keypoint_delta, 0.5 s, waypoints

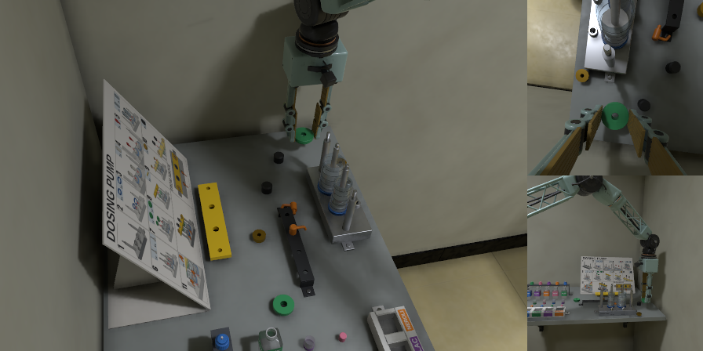R 129 805 916, -1 100 1, -98 0 -22, 50. Base. Camera 885, 3 73 68, 100 -4 0

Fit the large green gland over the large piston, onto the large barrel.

R529374422498499496506500498 B500500500
